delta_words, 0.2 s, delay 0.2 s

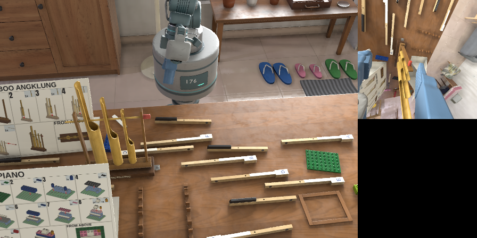R -43 795 925, -20 89 -41, 9 -40 -91, 90. Base. Camera 1959, -1 73 69, 100 1 0

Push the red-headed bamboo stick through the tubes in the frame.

done
